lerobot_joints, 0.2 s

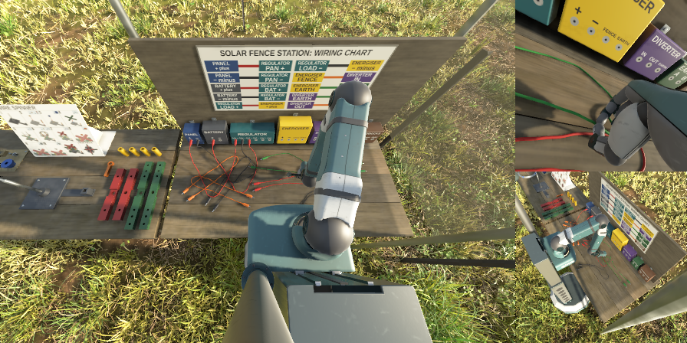R joints 13 63 135 -56 13, 421 -59 18, 5 13 -99, 92 -40 0, 0, tips 18 37 107, 19 51 108, 7 45 64. Torso joints 788. Base. Head 0 64. Camera 2 173 899, 44 0 -90, 0 -100 0
{"j1.pos": 12.8, "j2.pos": 63.2, "j3.pos": 134.8, "j4.pos": -55.6, "j5.pos": 13.5, "grip.pos": 0, "thumb_x.pos": 17.9, "thumb_y.pos": 36.8, "thumb_z.pos": 106.7, "index_x.pos": 19.2, "index_y.pos": 50.7, "index_z.pos": 108.1, "middle_x.pos": 6.7, "middle_y.pos": 44.5, "middle_z.pos": 64.3, "t1.pos": 788.5, "forward.pos": 0.0, "left.pos": 0.0, "turn_left.pos": 0.0, "pan.pos": 0.1, "tilt.pos": 63.9}

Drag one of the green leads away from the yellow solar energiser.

{"j1.pos": 17.1, "j2.pos": 63.3, "j3.pos": 137.0, "j4.pos": -57.9, "j5.pos": 13.3, "grip.pos": 0, "thumb_x.pos": 18.1, "thumb_y.pos": 41.0, "thumb_z.pos": 104.7, "index_x.pos": 20.1, "index_y.pos": 46.2, "index_z.pos": 105.0, "middle_x.pos": 6.6, "middle_y.pos": 44.6, "middle_z.pos": 64.7, "t1.pos": 788.5, "forward.pos": 0.0, "left.pos": 0.0, "turn_left.pos": 0.0, "pan.pos": 0.1, "tilt.pos": 63.9}
